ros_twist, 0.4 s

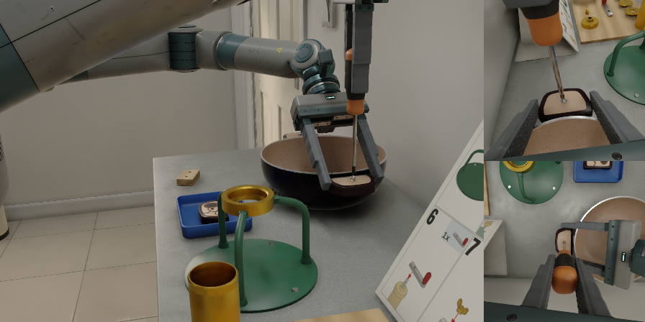R 693 -41 245, 0 -1 -100, 13 99 -1, 29. L 692 -35 86, 0 -77 -64, -100 -1 0, 81. Base. Camera 378 -755 383, 17 93 -32, 98 -19 -4

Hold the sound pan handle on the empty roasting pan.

right_twist: {linear: {x: -0.002, y: 0.001, z: -0.009}, angular: {x: -0.01, y: 0.01, z: 0.47}}
right_gripper: {position: 0.000}
left_twist: {linear: {x: 0.000, y: 0.000, z: 0.000}, angular: {x: 0.00, y: 0.00, z: 0.00}}
left_gripper: {position: 0.075}
cmd_vel: {linear: {x: 0.000, y: 0.000}, angular: {z: 0.000}}
